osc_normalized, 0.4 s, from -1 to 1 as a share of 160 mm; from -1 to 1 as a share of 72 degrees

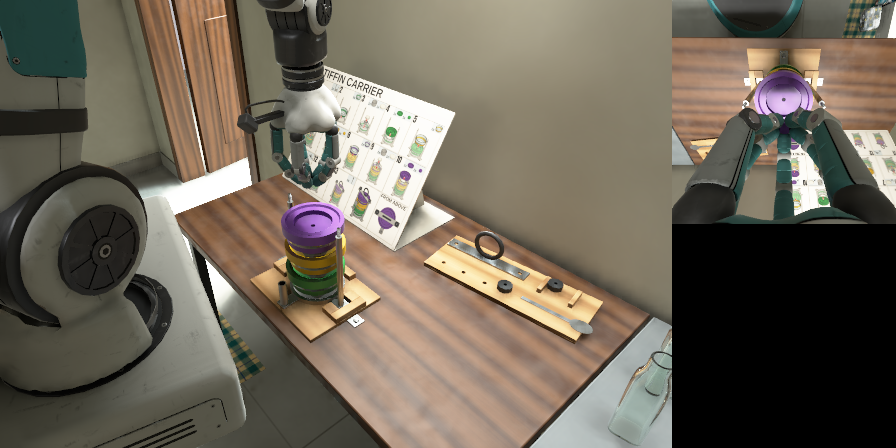R 388 262 1007, 0 0 -100, 67 75 0, 13, tips 0 -14 146, 15 -4 146, 9 12 147, -8 12 146, -13 -4 146. Base. Camera 132 -368 1384, 35 74 -57, 89 -45 -3

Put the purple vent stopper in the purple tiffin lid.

[0.005, 0.001, -0.350, 0.000, 0.000, 0.000, 1.00, 0.000, 0.000, 0.000, 0.000, 0.000, 0.000, 0.000, 0.000, 0.000, 0.000, 0.000, 0.000, 0.000, 0.000, 0.000, 0.000, 0.000, 0.000]
